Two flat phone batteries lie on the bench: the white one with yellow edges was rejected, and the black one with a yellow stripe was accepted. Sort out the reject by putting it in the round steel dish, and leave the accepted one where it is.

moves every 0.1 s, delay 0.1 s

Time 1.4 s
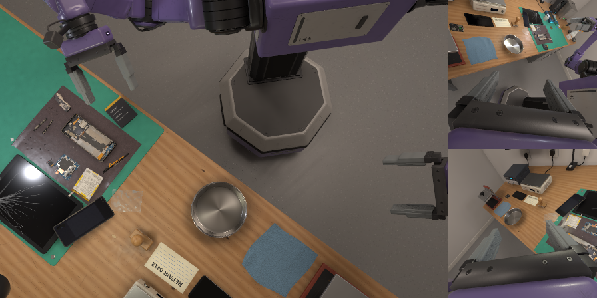C579 R440695316532554422406527479094e447738392 L580691268423563508476459588094e643639343

hold
R498501493500502501500
R495503481501505502500
R490509466501510504500
R485515454502516505496
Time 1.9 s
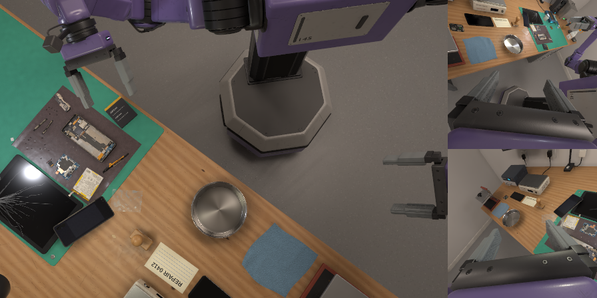C579 R438696311527555421404525485094e446738390 L580691268423563508476459588094e643639343

R480522449502519507500
R477527451502521508495
R475532458501521508500
R474537464501522508495
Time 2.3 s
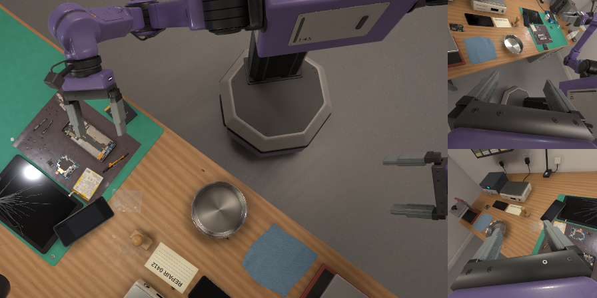C579 R431705293503559419402517508085e445739387 L580691268423564508476459588094e643639343

R472541469501522508500e507506505
R471546472502521508497e505501511
R470551476502520508500e502494518
R470554480502519507500e499487521
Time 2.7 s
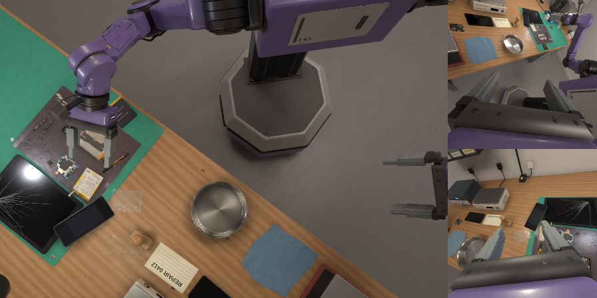C579 R421721283478560423406508533077e447740389 L580691268423563508476459588094e643639343

R470557485501517506500e496483521
R472558488501514506500e494480518
R474560491501511504500e492480514
R477561493501507503500e491479510
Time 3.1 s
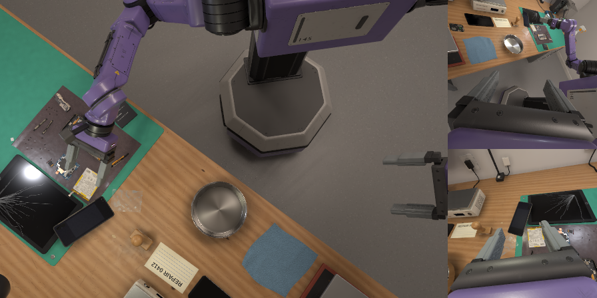C579 R412738278462559429413502548077e446736394 L580691268423563508476459588094e643639343

R480558496e491481507
R484553498e491482504
R489541500e492485502
R493528500e494490500
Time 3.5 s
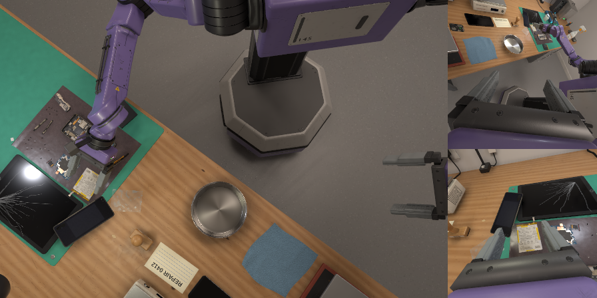C579 R404760276457559431415500552077e442728397 L580691268423563508476459588094e643639343

R497515500e497495500
Re499498501
hold
hold
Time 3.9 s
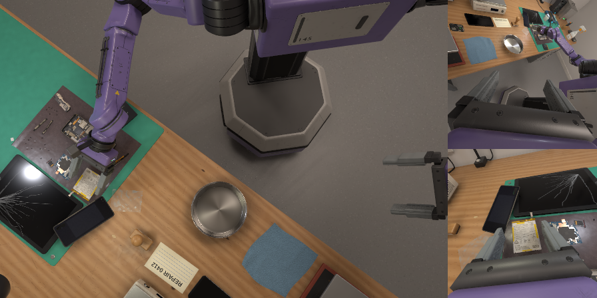C579 R404764276457559431415500552077e441726397 L580691268423563508476459588094e643639343

R499500500
R497505498
R495509496
R496511496
R498508498499500500500
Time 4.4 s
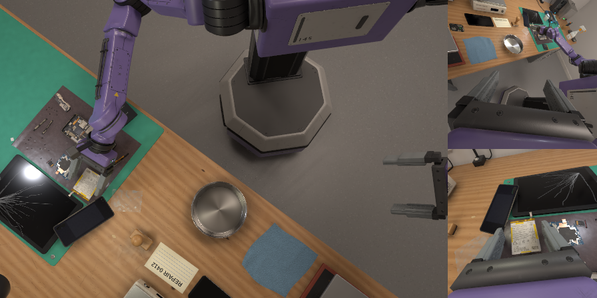C579 R402766275457559431415500552077e440727395 L580691268423563508476459588094e643639343

R500505500
hold
hold
R499502500501500500477
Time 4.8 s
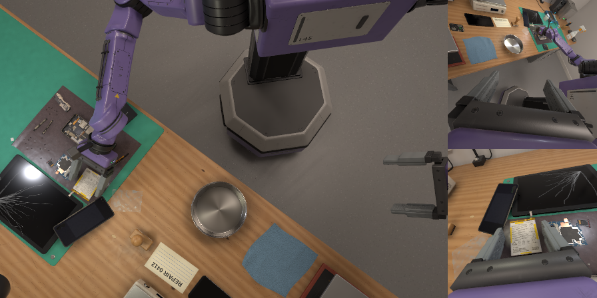C579 R402767275457558430415500552077e441728395 L580691268423563508476459588094e643639343

hold
hold
hold
hold
R500502500501500500494
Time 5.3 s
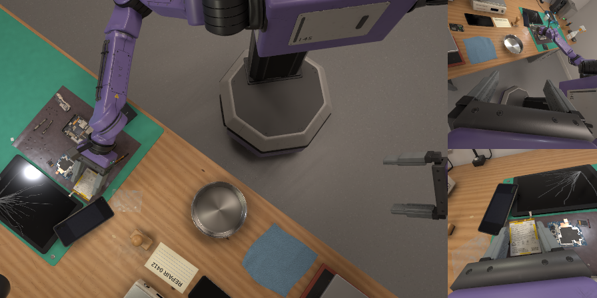C579 R402767275458558430415500552058e441728395 L580691268423563508476459588094e643639343

hold
hold
R501494500
R502485500
R510472498500498500500
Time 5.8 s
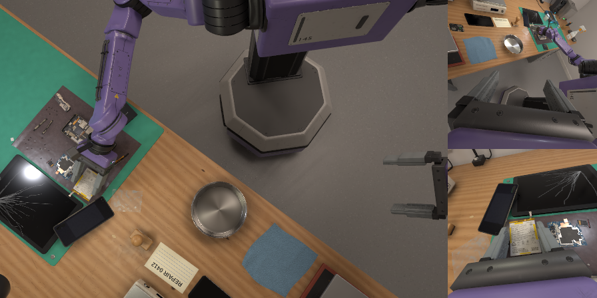C579 R402766275458558431415500552058e440727395 L580691268423563508476459588094e643639343

R520463496500496500500
R535461493500491500500
R548465491501486500500
R558474489501482500500
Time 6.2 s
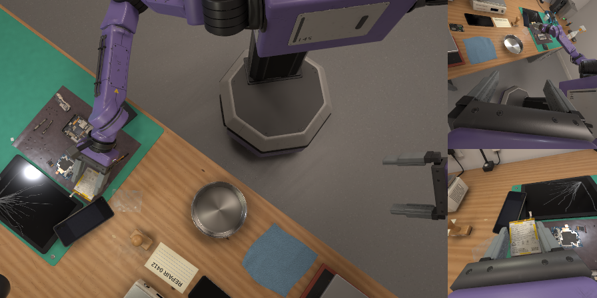C579 R410754273462559428412500547058e438722396 L580691268423563508476459588094e643639343

R563481488501481500500
R565487487501482500500
R566491487501483499500
R566495488501484499500
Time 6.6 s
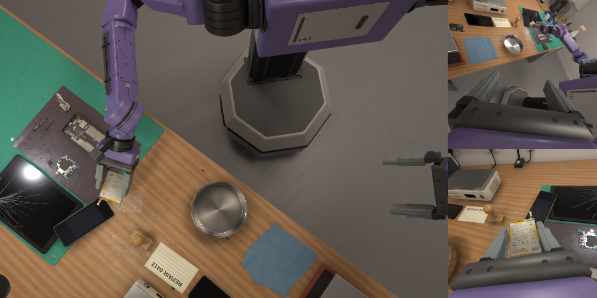C579 R432747269478559423404499526058e436718395 L580691268423563508476459588094e643639343

R566497488501484499500
R566499488501485500500
R566501488501486500500
R566503488501486500500
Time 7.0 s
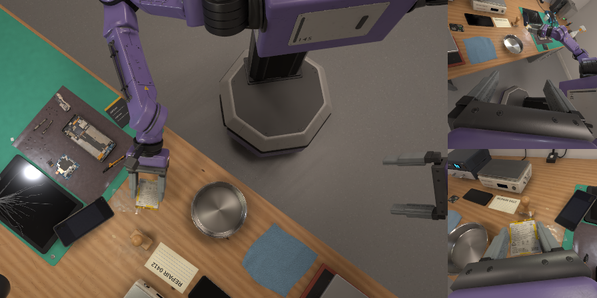C579 R456746265493561421400499508058e432716386 L580691268423564508476459588094e643639343

R565505489501486499500
R565507489501486499500
R563510489501487499500
R557513490501488500500
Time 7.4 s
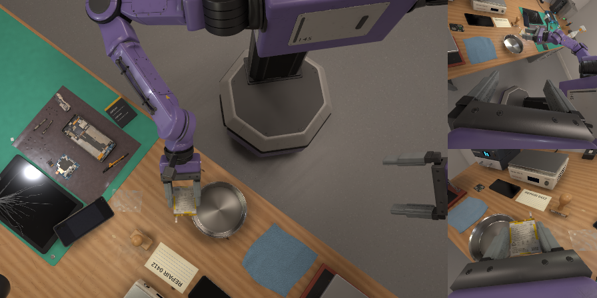C579 R479748261507562422400500491058e428711371 L580691268423564508476459588094e643639343

R548516492501490500500
R532516495500493500500
R518514497
R507509499
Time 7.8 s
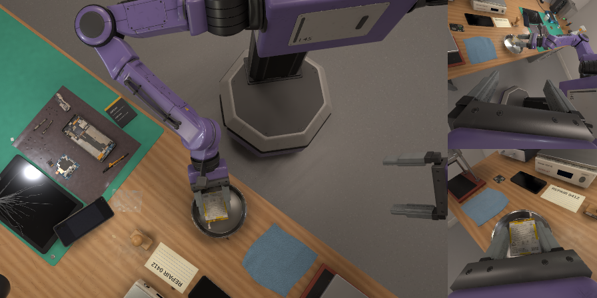C579 R495754258515562423402500480058e427703358 L580691268423563508476459588094e643639343

hold
R500501500
hold
hold
R500505497500499500500
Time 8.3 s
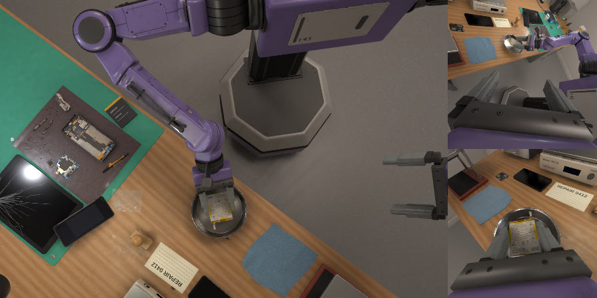C579 R496755258516562423402500480058e428702356 L580691268423563508476459588094e643639343

R500511495
R500517495
R500518498
R500516500
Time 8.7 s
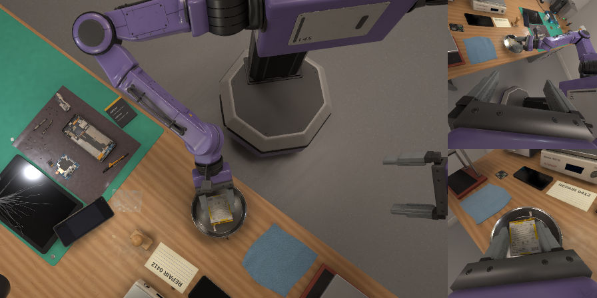C579 R496759256516562423402500479058e428700353 L580691268423563508476459588094e643639343

R500512501
R500507501
R500504500500500500511
R500502500
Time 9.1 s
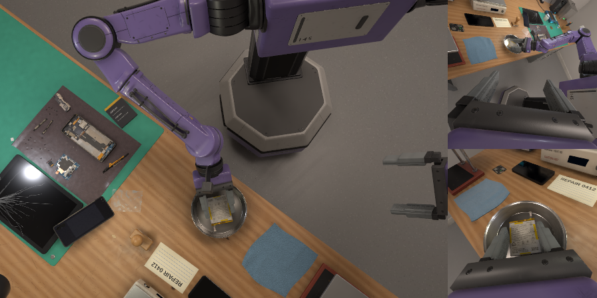C579 R496764256517562423402500479058e428699351 L580691268423563508476459588094e643639343

hold
hold
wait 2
R500491500
R500481501
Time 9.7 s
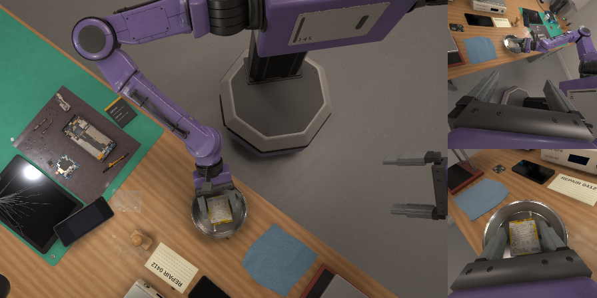C579 R496764256517562423402500479069e428699351 L580691268423563508476459588094e643639343

R500465502
R499454505500500500523
R498446508
R498446512500500500510
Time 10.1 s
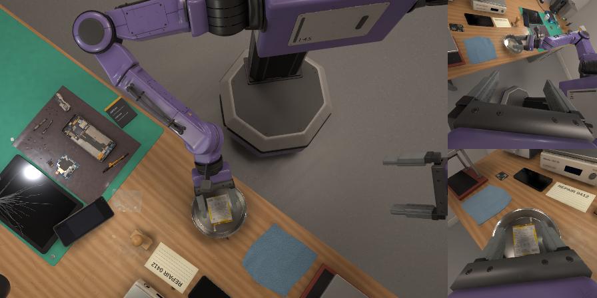C579 R495751257516562423402500479092e427704359 L580691268423563508476459588094e643639343

R498455514
R498467513
R498482508
R499492504
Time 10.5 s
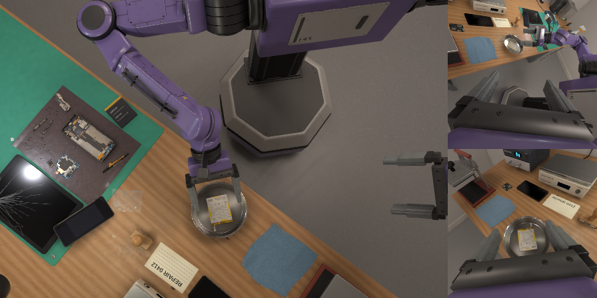C579 R494736262517562423402500479093e428709365 L580691268423563508476459588094e643639343

hold
hold
hold
hold
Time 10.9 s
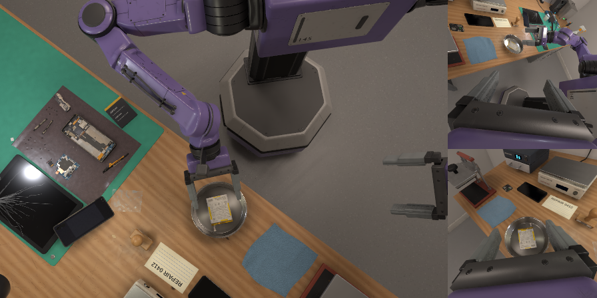C579 R494735263516562423402500479093e428709365 L580691268423563508476459588094e643639343

hold
hold
hold
hold
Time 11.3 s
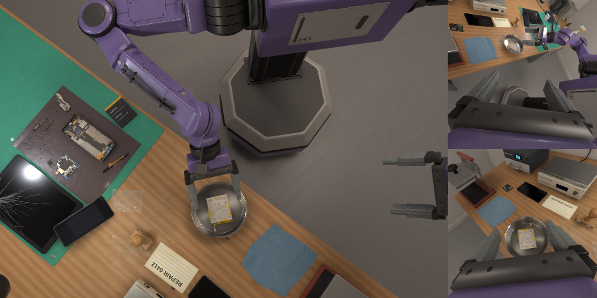C579 R494735263516562423402500479093e428709365 L580691268423563508476459588094e643639343

hold
hold
hold
hold
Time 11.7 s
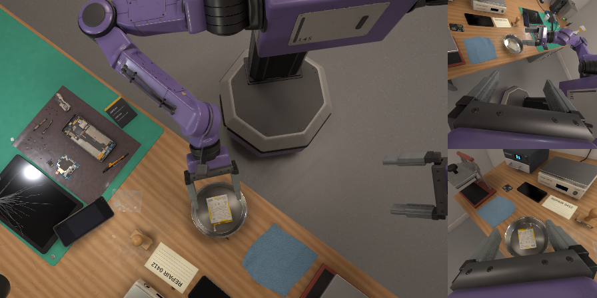C579 R494735263516562423402500479093e428709365 L580691268423563508476459588094e643639343

done
